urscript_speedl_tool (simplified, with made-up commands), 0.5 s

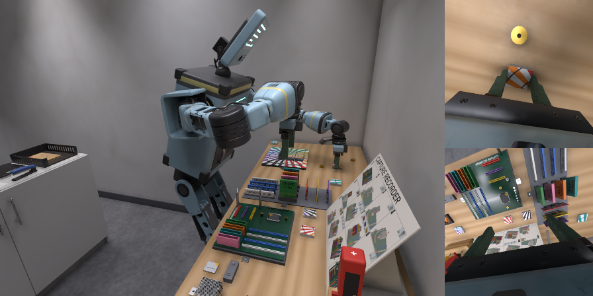R 221 325 851, -1 100 0, 42 0 91, 110. L 593 582 1257, 0 100 0, 36 0 93, 46. Base. Camera 602, -2 34 94, 100 6 0

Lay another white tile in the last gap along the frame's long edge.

right: speedl(in_tool([0.000, 0.000, 0.000, 0.00, 0.00, 0.00]), a=5)
right: rq_move(0)
left: speedl(in_tool([0.063, 0.009, -0.071, 0.01, 0.01, -0.49]), a=5)
left: rq_move(170)
set_base([0.000, 0.000, 0.000])
